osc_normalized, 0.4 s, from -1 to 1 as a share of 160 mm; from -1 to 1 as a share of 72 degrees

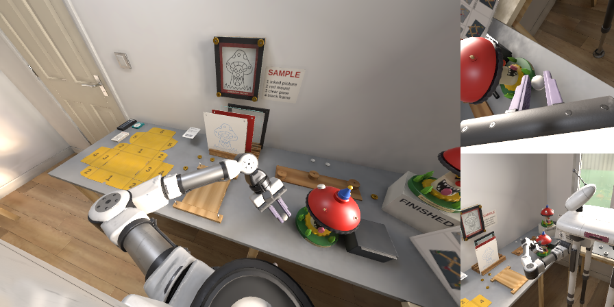R 532 -71 912, -24 -70 -68, -73 59 -35, 23. Base. Head 18 43. Camera 249 26 1416, 70 23 -68, 31 -95 0

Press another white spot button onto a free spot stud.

[0.122, -0.110, 0.346, -0.105, -0.160, -0.086, 1.00, 0.000, 0.000, 0.000, 0.000, 0.000]
